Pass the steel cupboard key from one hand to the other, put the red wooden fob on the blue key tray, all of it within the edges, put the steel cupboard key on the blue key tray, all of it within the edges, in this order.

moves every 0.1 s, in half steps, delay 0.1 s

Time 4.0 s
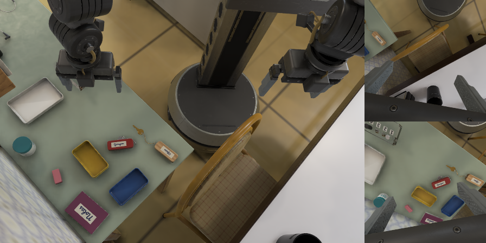C567 R464667337500600500600500502110e447573392 L574636324500600500600500502110e630548357

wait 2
R497500502
R494500505
R488500507499500498500
R482500509497498500500
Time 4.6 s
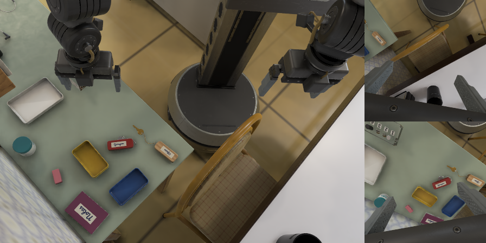C567 R462667338500600500600500502110e447574393 L574636324500600500600500502110e630548357

R477502513497498500500e490506526
R477504516496498498500e490506529
R474506518496498498500e488510533
R473508521498496497500e484516535
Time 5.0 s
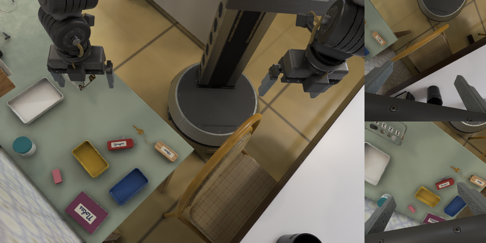C567 R457668341502600497600498503110e444576399 L574636324500600500600500502110e630548357

R472512522496494495500e484522538
R475516523496492495500
R479522525496492495500
R481528525495490494500
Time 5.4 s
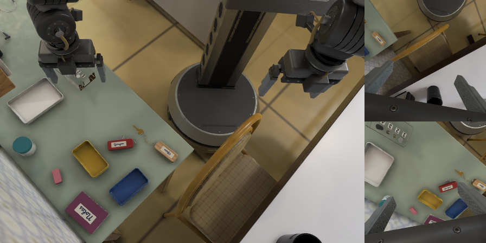C567 R452672346506600494600495508110e441581407 L574636324500600500600500502110e630548357

R487534523494488492500e481548538
R492536519495486491500e482552532
R500540516495482491500e485554522
R509546511495480491500e485560517
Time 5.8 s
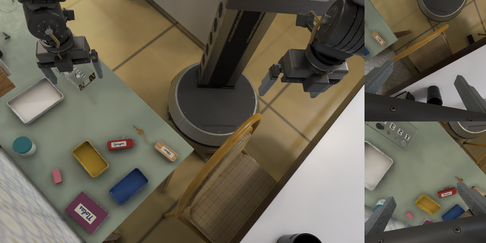C567 R450679350513599492598489519110e437592414 L574636324500600500600500502110e630548357

R517550505493476491500e487562516
R524550499493474491500e491564502
R532548492493470491500e494560492
R538546487494466492500e493558485
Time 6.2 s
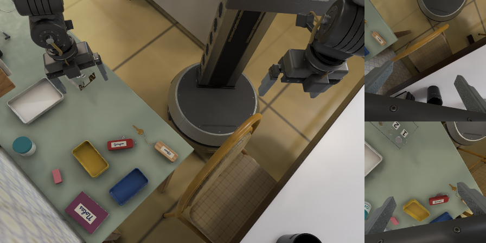C567 R455690350522597490591484538110e435604415 L574636324500600500600500502110e630548357

R542544479492464493500e496554475
R546540474492462493500e501550469
R548534470491460495500e503550462
R550530466490458497500e505540458 Le500500500
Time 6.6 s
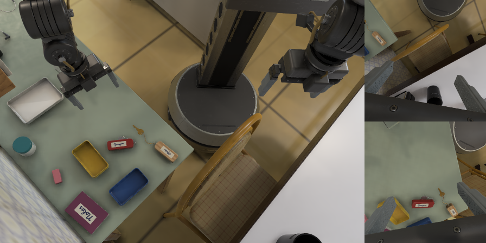C567 R462697346528596491579482559110e434613411 L574636324500600500600500502110e630548357

R547524463490458500500e507530451
R549516456488452501500e510522441
R548512454488450504500e512516434
R537506460489456506500e512506444
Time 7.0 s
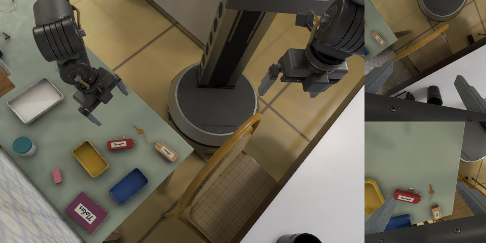C567 R473702337531595494553488584110e437620398 L574636324500600500600500502110e630548357

R530500461491458507500e514496443
R524494463490460510500e515488448
R517488464490462510500e514484450
R512486467491464512500e514480453
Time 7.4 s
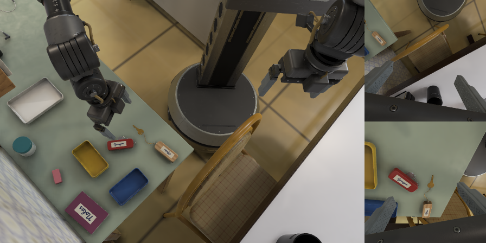C567 R478701329526596496527497596110e440619387 L574636324500600500600500502110e630548357

R508484468493466513500e516474459
R502482470493468513500e514474463
R498480471493470513500e512472467
R494480477494474512500e515474473
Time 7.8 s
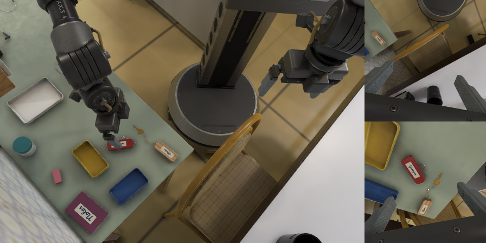C567 R479698323518598496503504600110e443613379 L574636324500600500600500502110e630548357

R493480478494478512500e514472476
R492482481496482511500e511474481
R493482485497484510500e509478483 Le502498499
R493484488497488510500e507482487
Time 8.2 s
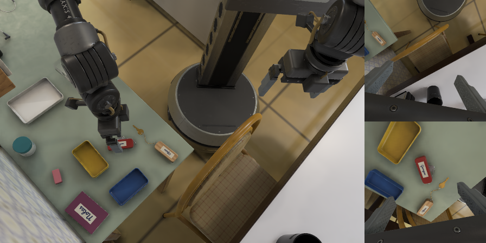C567 R477694319511599495488506599110e445608375 L574636324500600500600500502110e630549358

R495490491498492507500e505484491
R495494494498494504500
hold
hold
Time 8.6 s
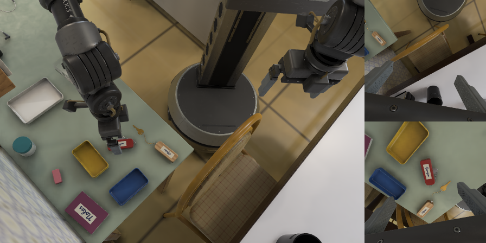C567 R476692317508600494483507598110e446606374 L574636324500600500600500502110e630548357

hold
R500514500501500502460
R497532500504500505460
R493554501505500506460
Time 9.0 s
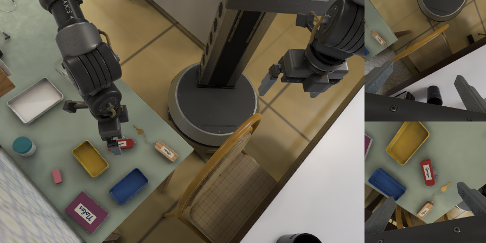C567 R476695317507600495483506598098e446607372 L574636324500600500600500502110e630548357

R490568500505500506460
R489574499505500506467
R492572499503500508500
R493564501502500506500e513522474
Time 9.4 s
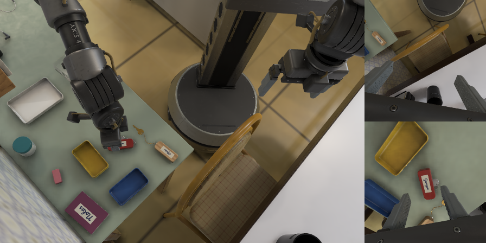C567 R474710317502600499483501599050e449613366 L574636324500600500600500502110e630548357

R496556501501500504500
R497546500
R500540500501500502500
R500528500
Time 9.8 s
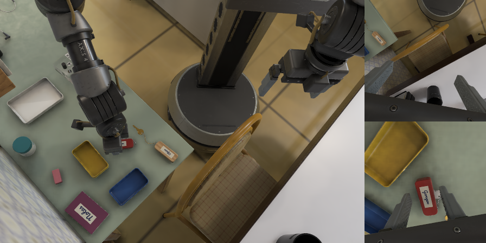C567 R473720317500600500483500599050e451616364 L574636324500600500600500502110e630548357

R501520502
R500510500
hold
hold
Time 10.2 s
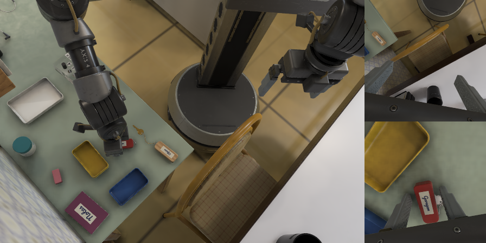C567 R473724317500600500483500599050e453619362 L574636324500600500600500502110e630548357

hold
R500500500500500500460 L501500502500500500460
R500500500500500500460 L501500502500500500460
R501500502500500500460 L500498500500500500460
R501498502500500500460
R500498500500500500468 L500500500500500500460
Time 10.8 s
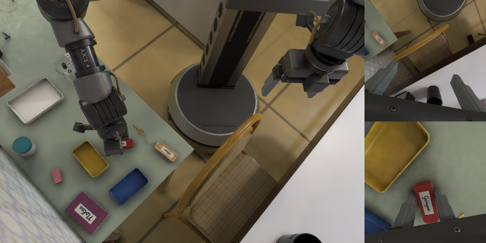C567 R473724317500600500483499599030e453619362 L574636324500600500600500502082e630548357

L501500502500500500460
L501500502500500500461
hold
hold
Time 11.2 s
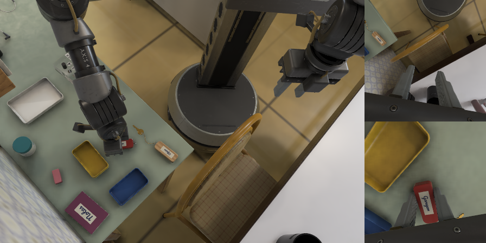C567 R473723317500600500483499599030e453619362 L574636324500600500600500502028e630548357

hold
R501498502 L499502498501498502500
R500494500 L493504498504494505500
R497486500500500497500 L488506497510488510500
R494476502501500494500 L481510495514482514500
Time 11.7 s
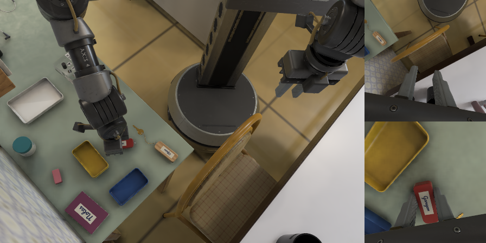C567 R473723317500600500483500599030e452618363 L573636324498600502600502505028e631550355

R488464504501498492500 L474514493519476521500
R481452508503498488500 L467516490523472525500
R477442510505498483500 L463518489525468526500
R481434508507498479500 L463518489525468526500
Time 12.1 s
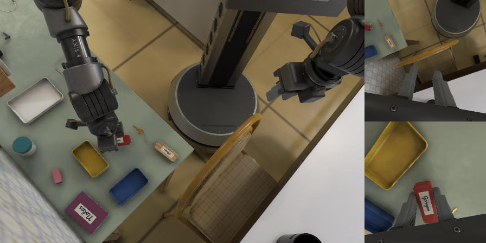C567 R470714318507600502482500598030e448614368 L567639322482597514596515524028e638560345

R487428503507496477500 L461516490527468527500
R499426498506496475500 L463514489525468529500
R515428493505496478500e502470499 L463514486525466529500
R531426488507498479500 L463516486525466529500
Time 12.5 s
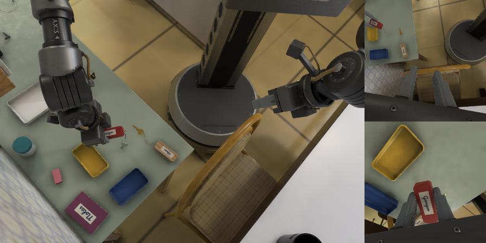C567 R468700319524597506479499598030e447609371 L559643319459588525584525549028e646574335

R545426482506498482500 L463514486525468529500
R554428478504496482500e517466479 L462514484527468527500
R558428477504496482500e520458477 L462514484527468527500
R560426476504496482500e525456473 L462514484525466529500
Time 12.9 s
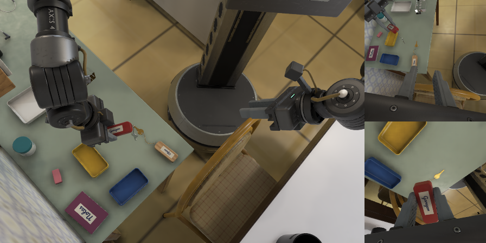C567 R477685315536593509477499597030e450602367 L551646316437573528564528572028e654591328

R560426476505498483500e528458470 L464512483525468529500
R561426477505498483500e527464473 L465512482525468529500
R563424476504498482500e529460475 L465512482527468527500
R561424477504496482500e530458476 L465512482527466527500
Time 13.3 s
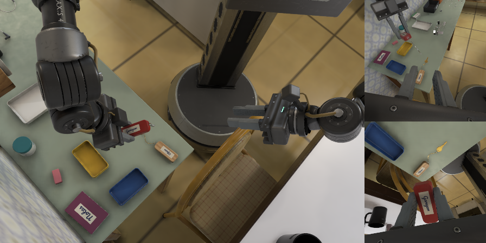C567 R490669309547588513475499597030e455593362 L543649312418553523540523589028e659610325

R557426478503498485500e530464476 L465512482525466529500
R555432479502498486500e528468480 L467512480524466527500
R549442482503498488500e526468485 L470512481523470525500
R539452485503498490500e523472487 L472510484520474522500
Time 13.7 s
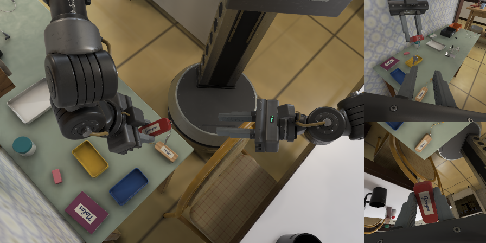C567 R502654305555582515473500596030e461586358 L536651308406533510514511598028e660628326

R527466489501500492500 L479508486516478518500
R518478494 L484506490513484513500
R509488498500498497500 L491502495507490509500
hold
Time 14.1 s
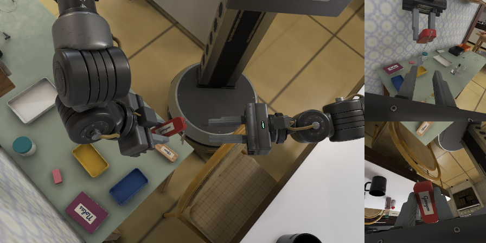C567 R507648303559579516473500596030e464583356 L532653306402522499500500600028e660637328

hold
hold
hold
hold
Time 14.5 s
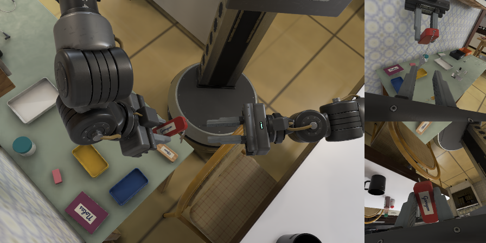C567 R507648303559579517472500596030e464583356 L532653306402521498498500600028e660638328

hold
hold
hold
hold
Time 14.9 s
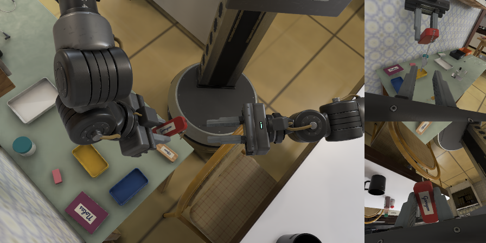C567 R507648303559579517472500596030e464583356 L532653306402521498498500600028e660638328

hold
hold
hold
hold
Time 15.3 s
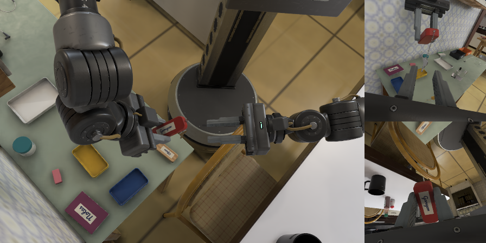C567 R507648303559579517472500596030e464583356 L532653306402521498498500600028e660638328

hold
hold
hold
hold
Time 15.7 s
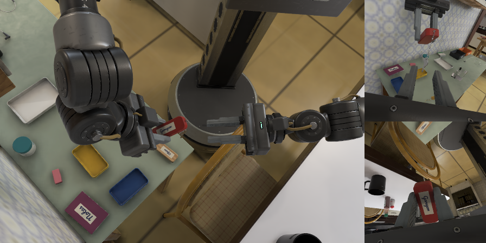C567 R507648303559579517472500596030e464583356 L532653306402521499498500600028e660638328

hold
hold
hold
hold
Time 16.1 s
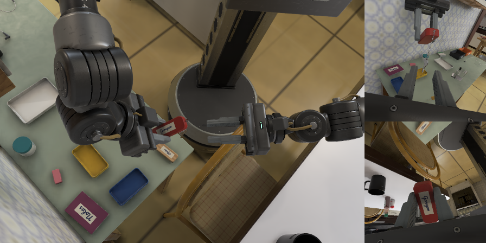C567 R507648303559579517472500596030e464583356 L532653306402521499498500600028e660638328

hold
hold
hold
hold
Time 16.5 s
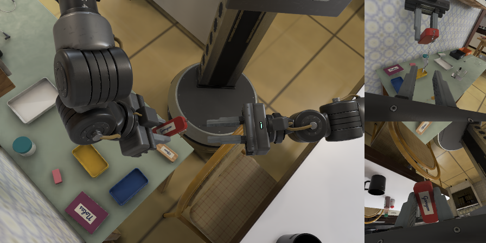C567 R507648303559579517472500596030e464583356 L532653306402521499498500600028e660638328

hold
L487504506
L472506510
L456510512
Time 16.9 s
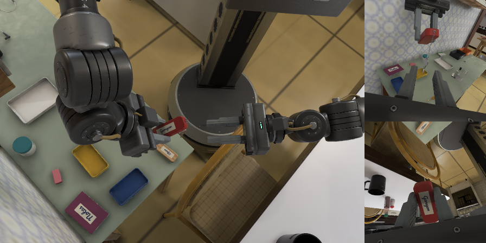C567 R507648303559579517472500596030e464583356 L530653306402521499499500600028e657638328

L449512512
L449512510
L455510505
L466506502
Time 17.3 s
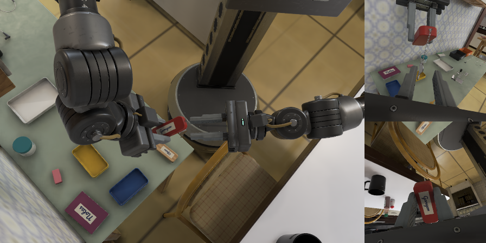C567 R507648303559579517472500596030e464583356 L520656308402521499499500600028e647639329

L477504500
L490502500
hold
hold
